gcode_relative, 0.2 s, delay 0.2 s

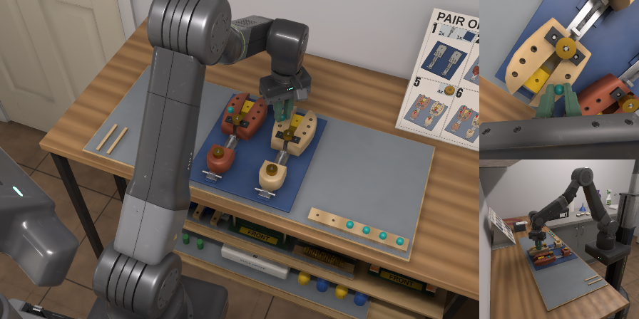R 590 -134 73, -1 0 -100, -63 78 0, 14. Base. Camera -282 -285 993, 60 18 -78, 28 -96 0

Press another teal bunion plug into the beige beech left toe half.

G91 G1 X0.0 Y0.0 Z0.0 A0.0 B0.0 C0.0 S28.5
